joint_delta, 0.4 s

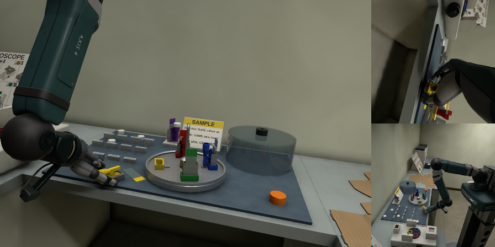R joints 23 77 133 -89 -62, 401 -168 20, 29 -70 -65, 93 38 1, 32, tips 15 14 124, 15 79 126, 6 44 74. Torso joints 827. Base. Camera -186 -270 313, 96 -12 -26, -10 -99 7

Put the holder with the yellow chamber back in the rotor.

R481496503503520501t500500500i500500500m500500500 B500500500
